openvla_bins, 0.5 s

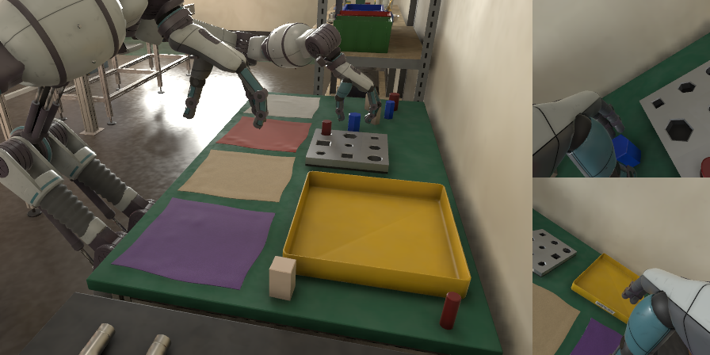R -82 -124 806, 0 88 47, 97 10 -20, 119, tips 21 -13 152, 30 130 154, 6 130 155. L 283 -195 1326, 0 89 46, -99 -7 15, 62, tips 21 -17 153, 30 -99 155, 5 -99 155. Base. Camera 1303, 0 -88 -47

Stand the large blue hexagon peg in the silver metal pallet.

128 128 128 128 128 128 255 128 128 128 128 128 128 128 128 128 128 128 128 128 128 128 104 128 122 128 128 134 128 128 134 128 128 128 128
